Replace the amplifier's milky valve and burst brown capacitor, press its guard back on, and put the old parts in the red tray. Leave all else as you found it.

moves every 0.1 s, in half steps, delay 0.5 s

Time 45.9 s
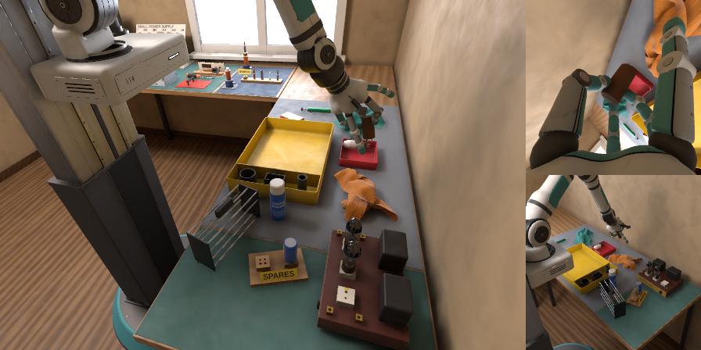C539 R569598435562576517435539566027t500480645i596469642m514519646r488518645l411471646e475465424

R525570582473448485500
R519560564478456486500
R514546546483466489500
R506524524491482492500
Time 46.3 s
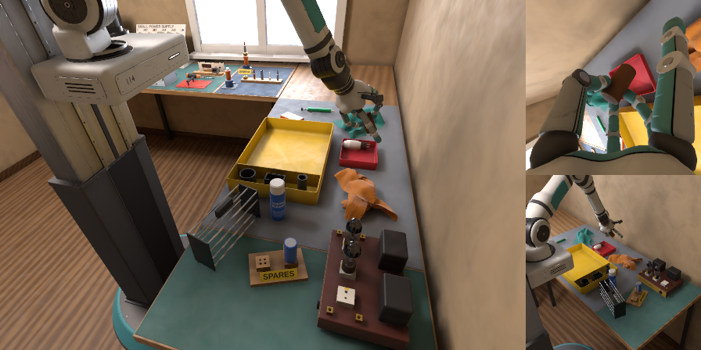C539 R577610459558577526419553525027t500480645i596469642m514519646r488518645l412471646e482478434

R500506506497494497500
Rt501532476m484471478r514474481
Rt501527481i499500500m486474482r511477485l502500501
R496498499t501524485m488476485r509480488l501500501
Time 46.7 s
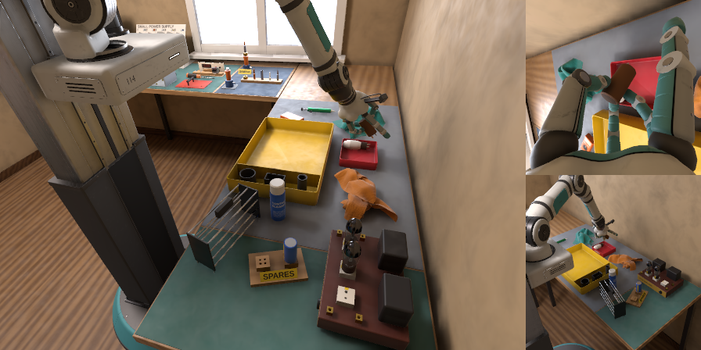C539 R582624474556577532422562488027t500480645i596469642m514519646r488518645l411471645e486494441

Rt501524485
R496506499t501525484i498501501
R496524499
R496544499t501525484i497501502m488477485r509480488l499500499
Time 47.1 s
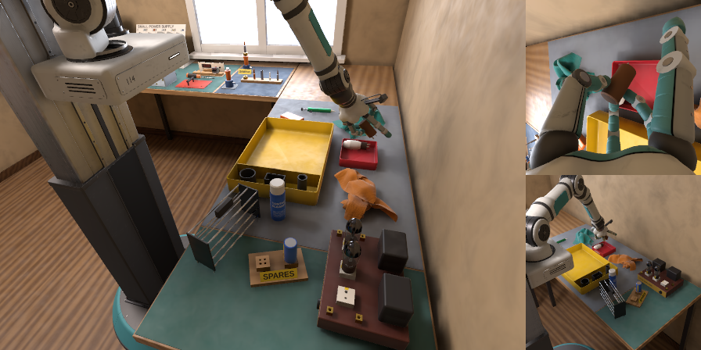C539 R582625475556577532423562484027t500480645i596469642m514519646r488518645l411471645e486496442

R496558499
R496562499
R496556499t501527483m487475484r510478487
R496542499t501527483i501500499
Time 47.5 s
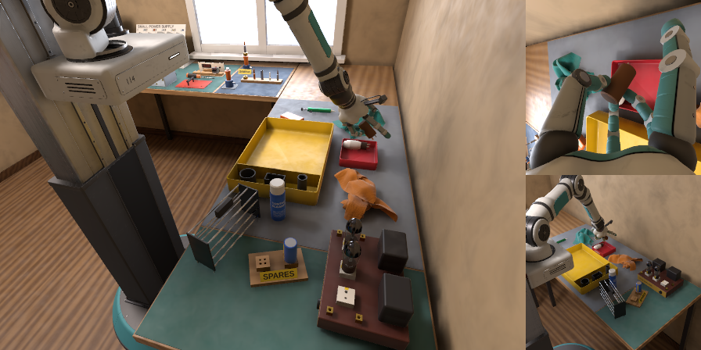C539 R582628475555577532423562485027t500480646i594470643m514519646r488518645l412471646e487498442

R497526497t501525484m488476485r509480488
R497512497t501525484i501500499
Rt501525484i499500500m489477485
Rt501526484i497501501
